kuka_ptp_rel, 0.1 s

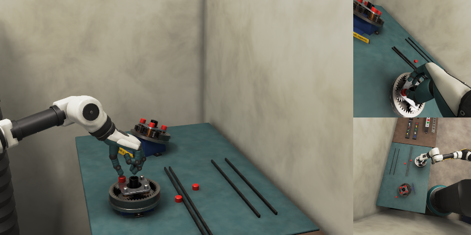R joints -6 45 109 36 -61 15, 434 -412 949, 1 0 -100, 100 0 1, 21, tips 15 29 124, 24 65 126, 6 65 126, -10 40 66, -21 40 59. Torso joints 459. Base. Camera 98 -1492 1491, 39 86 -33, 91 -42 -1

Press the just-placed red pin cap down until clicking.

PTP_REL {A1 0.03, A2 -0.44, A3 -0.47, A4 -0.20, A5 0.28, A6 -0.44}
GRIP(20.9)
SET_little({little_x -0.5, little_y -1.1, little_z 0.8})
